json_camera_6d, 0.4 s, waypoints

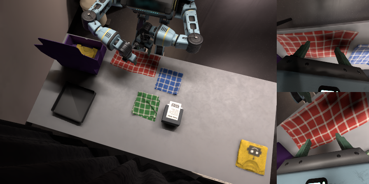R -59 -227 1400, 11 19 98, 82 53 -20, 82. L 38 -300 1420, -5 47 88, 82 53 -23, 83. Base. Camera 2142, -4 -30 -95
{"right": {"position": [-0.059, -0.227, 1.400], "rotation": [0.557, -0.825, 0.093, 0.823, 0.533, -0.197], "gripper": 0.082}, "left": {"position": [0.038, -0.300, 1.420], "rotation": [0.571, -0.710, 0.411, 0.819, 0.527, -0.228], "gripper": 0.083}, "base": [0.000, 0.000, 0.000]}

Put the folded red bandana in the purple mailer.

{"right": {"position": [-0.030, -0.202, 1.419], "rotation": [0.323, -0.938, 0.123, 0.942, 0.305, -0.142], "gripper": 0.085}, "left": {"position": [0.004, -0.303, 1.448], "rotation": [0.338, -0.815, 0.470, 0.940, 0.313, -0.134], "gripper": 0.086}, "base": [0.000, 0.000, 0.000]}
